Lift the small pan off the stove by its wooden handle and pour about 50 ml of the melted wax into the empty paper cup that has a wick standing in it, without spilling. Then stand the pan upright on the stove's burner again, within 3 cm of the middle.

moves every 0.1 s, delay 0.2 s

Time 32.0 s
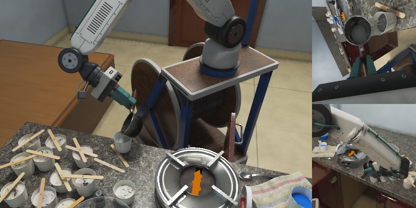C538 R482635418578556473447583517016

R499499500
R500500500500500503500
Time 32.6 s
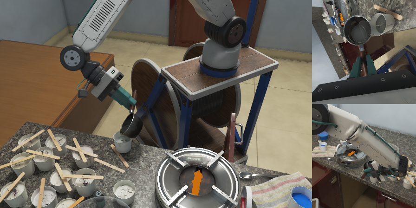C538 R483636418572564473438577517016

R505500500501500515500
R505501500500500515500
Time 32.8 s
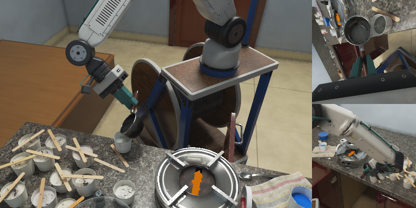C538 R484636418564572473430569518016

R505502500500500515500
R505502500501500515500
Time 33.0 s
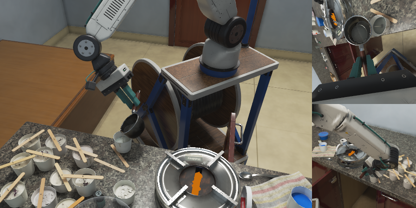C538 R485636418555579473422560518016

R504502500501500515500
R505499499501500515500
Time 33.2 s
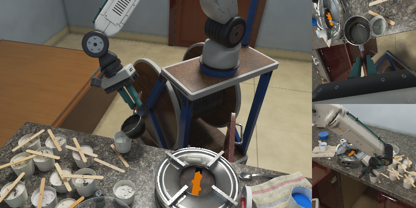C538 R486637418546585474416551518016

R507495500501500515500
R507494500500500512500
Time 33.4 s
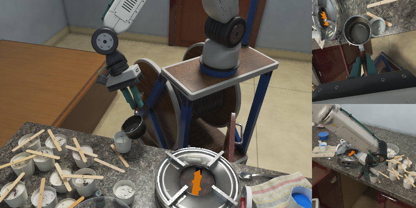C538 R487637418535590474411541519016

R504496500500499508500
R502498500
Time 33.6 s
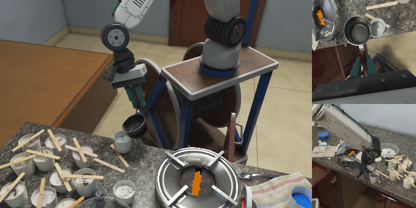C538 R488636418526593474407531519016

R501499500500500501500
hold
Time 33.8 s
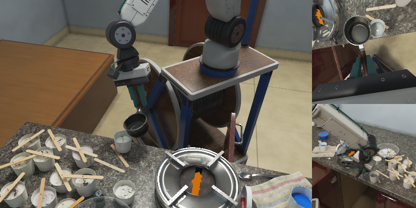C538 R489635418524594475406528518016

hold
hold
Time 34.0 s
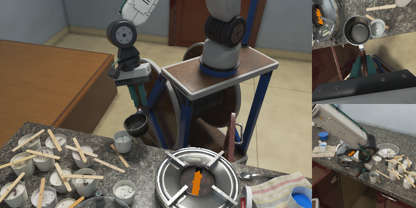C538 R489635418523594475406528518016

R501498498500499501500
R503497496500498503500
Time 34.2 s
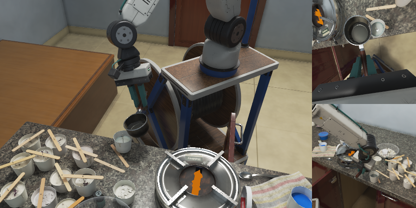C538 R489635418523594475406528518016

R506495492499497506500
R508493489499495509500
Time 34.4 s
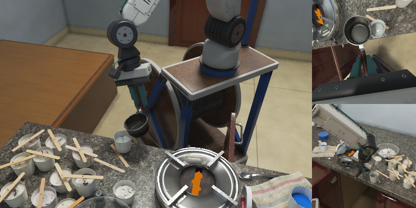C538 R490635417522594475405526517016

R510491485499493511500
R513490481499491512500
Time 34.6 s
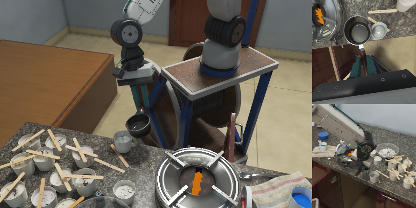C538 R491633414516596475403520513016

R515490478499490512500
R517491475499489511500
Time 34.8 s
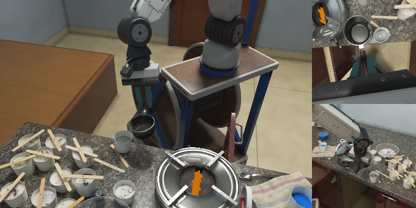C538 R494631410509597475401511506016

R520494469499487507500
R523497464499484503500
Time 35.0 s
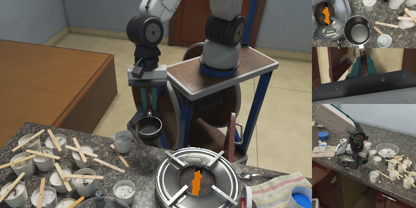C538 R498629405502597475400502498016

R524498463499483500500
R524498463499484499500
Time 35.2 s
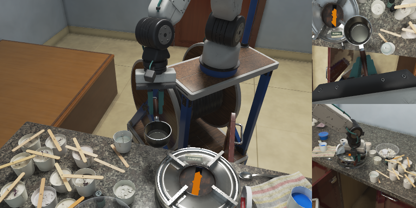C538 R503629397503597475401499486016

R524499464500484500500
R523499466499485500500
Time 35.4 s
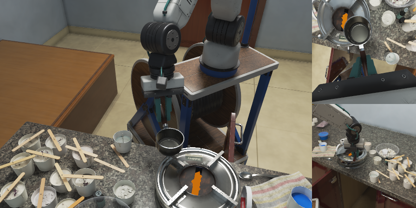C538 R509628389506597476404500473016

R520503469499487499500
R516510475500489499500
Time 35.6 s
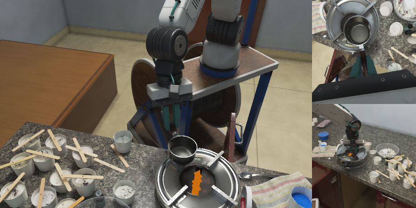C538 R514628381509597477408499462016

R510519484499493500500
R505525492499497500500
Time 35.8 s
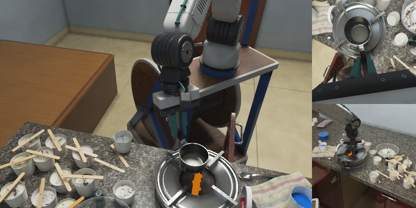C538 R518630376511597478411500454016

R502524498
R500519500
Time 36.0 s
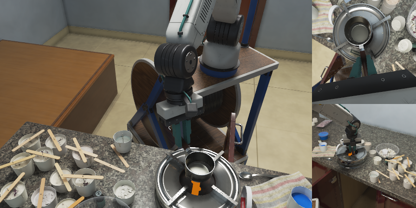C538 R520636373512597478413500451016

R499512501
R499507501
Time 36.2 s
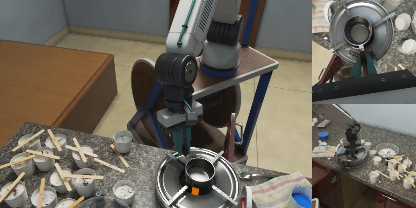C538 R520641373512597478413500451016

R500503501
hold
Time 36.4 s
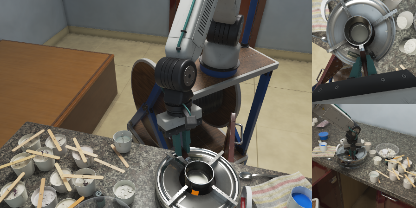C538 R520642373512597478413500452016

R500500500
hold
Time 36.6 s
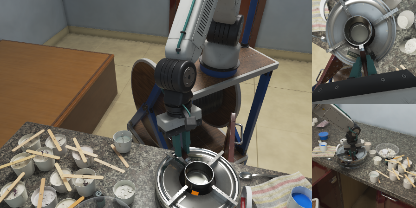C538 R520643374512597478413500452016

R500500500500500500512
hold
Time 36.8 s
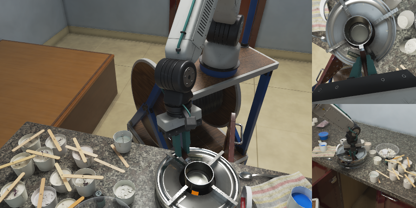C538 R520643374512597478413500451016

hold
hold
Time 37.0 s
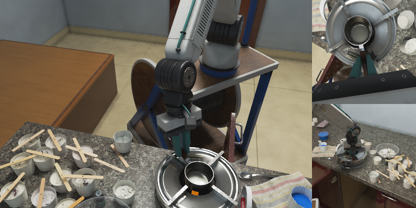C538 R520643374512597478413500451016

hold
hold
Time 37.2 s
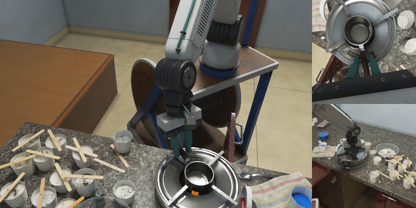C538 R520643374512597478413500452028

R500499500500500500504
R500495501
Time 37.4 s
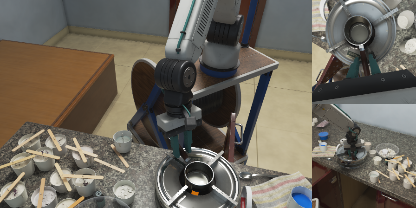C538 R520643374512597478413500452028

R499488503500500500514
R496478508
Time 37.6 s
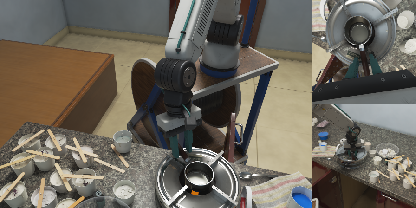C538 R520642374512597478413500452032

R494469512500500500515
R491464518
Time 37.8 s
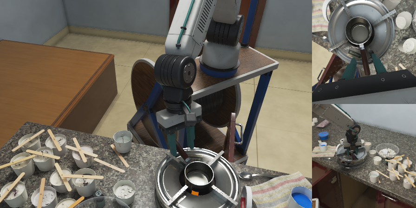C538 R519637375512597478413500452046

R489463523500500500514
R488466524
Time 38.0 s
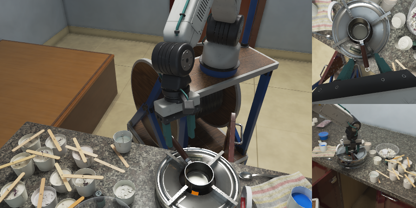C538 R517629379512597478413500452061

R489471521501500500515
R492480515
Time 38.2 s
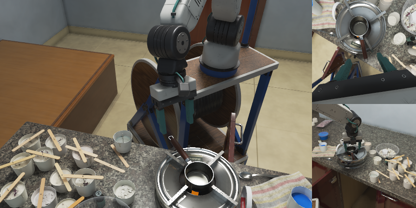C538 R514621384512597477413499452075

R496488509
R498495504
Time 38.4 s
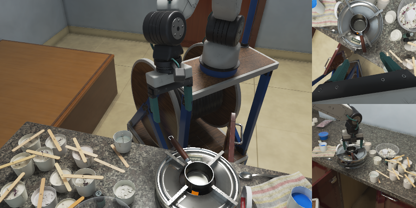C538 R512617388512597478412500452090

hold
R500500500
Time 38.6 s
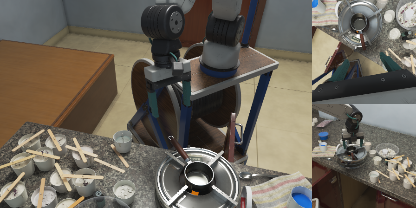C538 R511615389512597478412500452090

hold
hold
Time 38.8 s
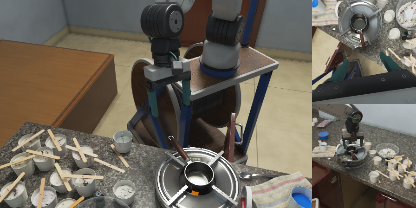C538 R511615389512597478412500452090

hold
hold
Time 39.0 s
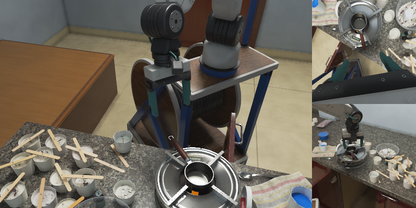C538 R511615389512597478412500452090

hold
hold
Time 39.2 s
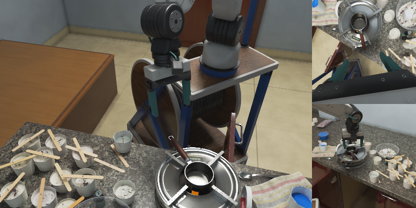C538 R511615389512597478412500452090

hold
hold
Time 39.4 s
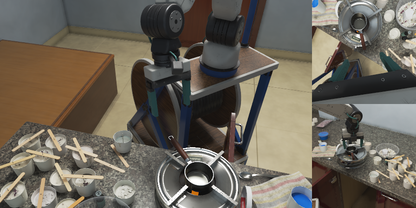C538 R511615389512597478412500452090

hold
hold
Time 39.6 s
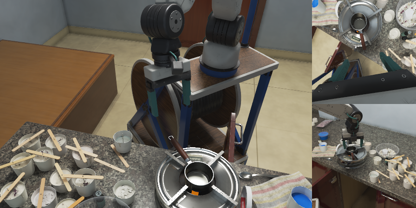C538 R511615389512597478412500452090

hold
hold
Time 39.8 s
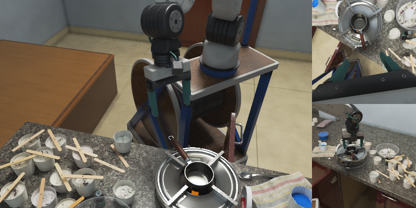C538 R511615389512597478412500452090

hold
hold
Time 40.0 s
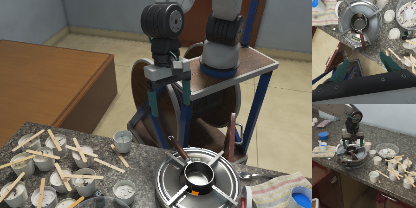C538 R511615389512597478412500452090

done
